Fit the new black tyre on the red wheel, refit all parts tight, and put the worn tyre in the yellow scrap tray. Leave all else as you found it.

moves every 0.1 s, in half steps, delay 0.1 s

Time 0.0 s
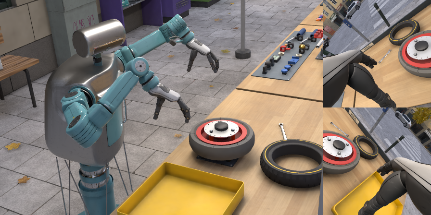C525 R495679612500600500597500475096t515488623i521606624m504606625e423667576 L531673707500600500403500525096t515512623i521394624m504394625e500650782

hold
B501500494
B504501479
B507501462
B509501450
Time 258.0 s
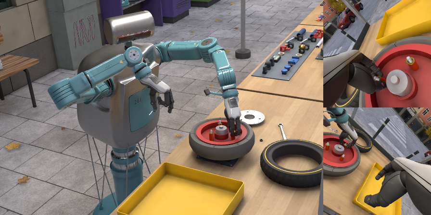C525 R487679632500600500583500445032t516515625i515579626m506544574e401650616 L554718647500600500480500598011t515467625i521441626m504440626e543664742

Lt501488496i499507497
hold
hold
L500484500
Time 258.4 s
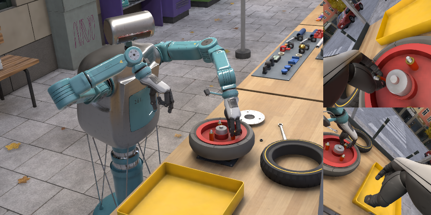C525 R487679632500600500583500445032t516515625i515579626m506544574e401650616 L554718647500600500480500598010t515466624i521441625m504441625e543664742

L500466500
L501448498
L500436500
L500430500
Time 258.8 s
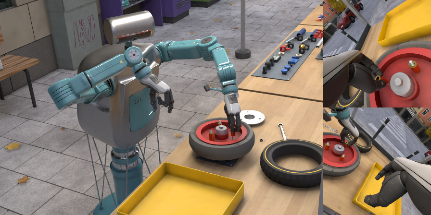C525 R487679632500600500583500445032t516515625i515579626m506544574e401650616 L554711647500600500480500598010t515466624i521441625m504441625e542660743

L501436507502498501500e491468504
L498456529502494501500e505462528
L494478556500488500500e523458561
L490492588500482500500e532454595
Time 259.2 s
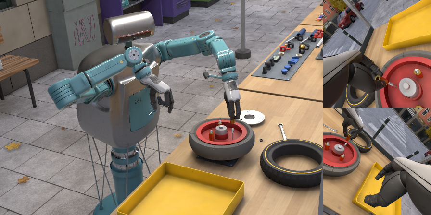C525 R486679631500600500583500445032t516515625i515579626m506544574e401650616 L554699651500600500477500597010t515466624i521441625m504440625e543652749

L487496614499478502500e529448609
L485502626501474503500
L484500628502474501500
L483500630502474501500
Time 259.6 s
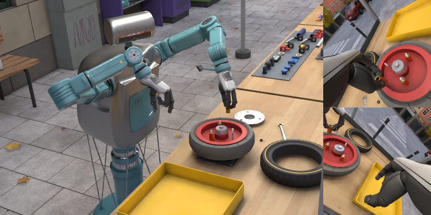C525 R487679632500600500583500445032t516515625i515579626m506544574e401651616 L551699675500600499460501592010t515466624i521441625m504440625e548642773

L484500628502474501500
L488506617502476501500e492488601
L489518599502480501500e490496584
L493548567502486501500
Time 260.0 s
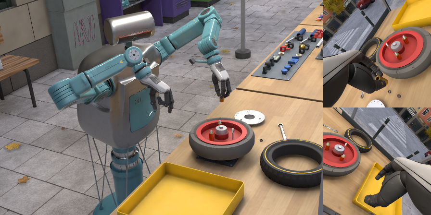C525 R487678632500600500583500445032t516515625i515579626m506544574e401650616 L548699701500600499445501583010t515466624i521441625m504440625e547640795

L497578535503492499500
L499604513
L501616503e528552474
L500608500e525554471
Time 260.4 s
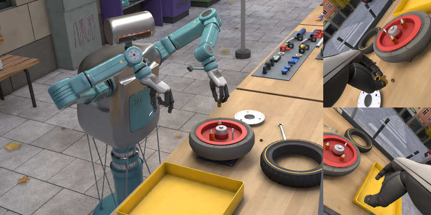C525 R487679631500600500583500445032t516515625i515579626m506544574e401650616 L548717708500600500440500580010t515466624i521441625m504440625e552649795

L498592499e521550475
L500566500e515536485
L500542500
L500524500
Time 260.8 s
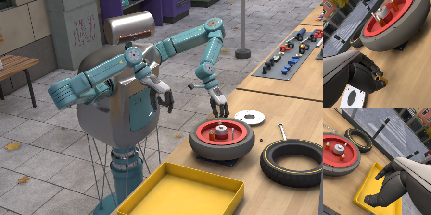C525 R487679631500600500583500445032t516515625i515579626m506544574e401650616 L548735708500600500440500580010t515466624i521441625m504440625e555657791

L499520502
L500512500
hold
hold
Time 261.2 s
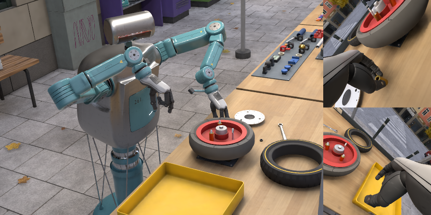C525 R487679632500600500583500445032t516515625i515579626m506544574e401650616 L547738708500600500440500580010t515466624i521441625m504440625e555659790

hold
Lt500492498i500505498
Lt500497500i500502500m500501500
Lt500501500i500499500m500499500
Lt500501500i500499500m500498500
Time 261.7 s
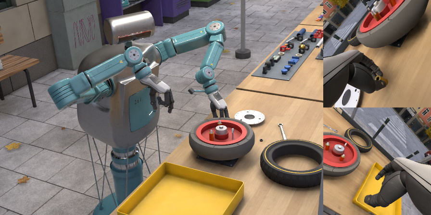C525 R487679632500600500583500445032t516515625i515579626m506544574e401650616 L547738708500600500440500580012t515467625i521440626m503440625e555659790

Lt500502500i500498500m500498500
Lt500502500i500498500m500497500
Lt500505500i500495500m500495500
Lt500507500i500493500m500493500
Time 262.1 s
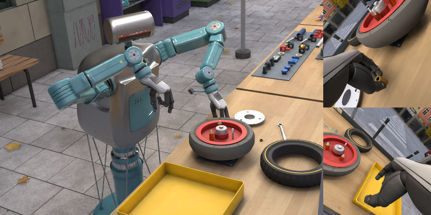C525 R487679632500600500583500445032t516515625i515579626m506544574e401650616 L547738708500600500440500580018t515470625i521437626m503436625e555659790

hold
hold
Lm501499500
hold
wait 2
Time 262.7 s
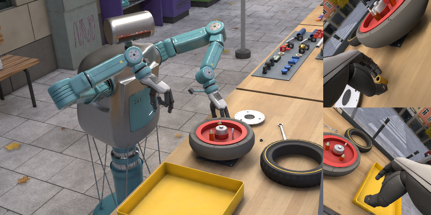C525 R487679632500600500583500445032t516515625i515579626m506544574e401650616 L547738708500600500440500580029t515475625i521431626m504431625e555659790

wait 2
L500486500t500501500i500498500m500499500
L500470500
L500450500i500499500
L500434500e485458515
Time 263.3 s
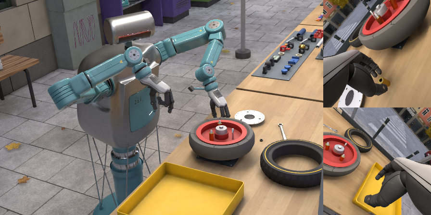C525 R487679632500600500583500445032t516515625i515579626m506544574e401650616 L548732708500600500440500580031t515476625i521430626m504430625e554655792

L500410500e477440521
L499390497
L497388485500502500500
L493402467502506501500
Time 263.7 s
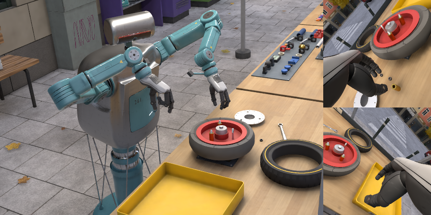C525 R486678632500600500583500445032t516515625i515579626m506544574e402650616 L547711707500600500441500581031t515476625i521430626m504430625e549644796

L484432434502512501500e487464449
L477464405500516500500e490474415
L474486385500518500500e492486395
L472496377499520502500e491502388
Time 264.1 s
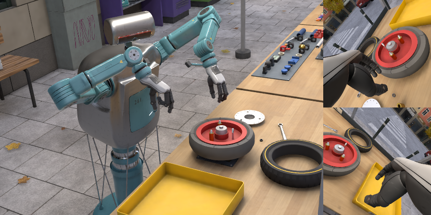C525 R487679632500600500583500445032t516515625i515579626m506544574e402650616 L543701688500600501450499586031t515476625i521430626m504430625e546638780

L470500376497522501500e487514388
L470502376498522499500
L474502378498520499500
L474502385498520499500
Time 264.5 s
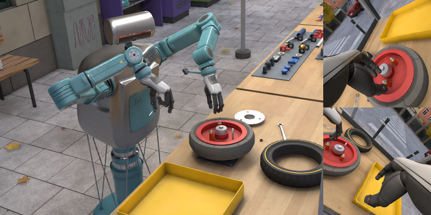C525 R487679632500600500583500445032t516515625i515579626m506544574e402651616 L536701662499600501464499593031t515476625i521430626m504430625e542642756

L479506406498516499500
L485514432498512499500e474526440
L493524464
L499528486
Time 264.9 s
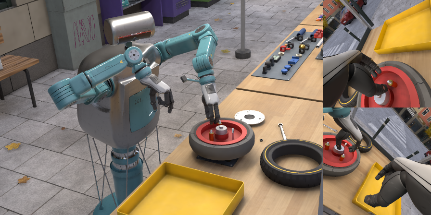C525 R486679631500600500583500445032t516515625i515579626m506544574e402651616 L532704647500600501473499596031t515476625i521430626m504430625e537648742

L501520498
hold
L502500501
hold
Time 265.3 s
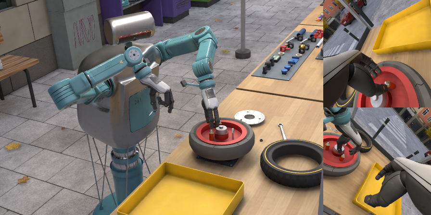C525 R486679632500600500583500445032t516515625i515579626m506544574e402651616 L533706647500600500473500596031t515476625i521430626m504430625e537650742

L502502501
L500514500
L500528500
L500542500
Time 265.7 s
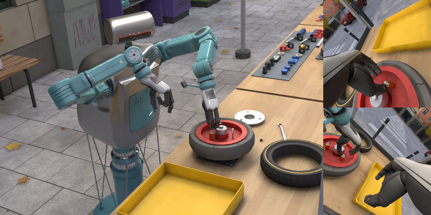C525 R486679632500600500583500445032t516515625i515579626m506544574e402651616 L533709647500600500473500596031t515476625i521430626m504430625e538651741

L500548500
L500542500
L500532500
L500518500
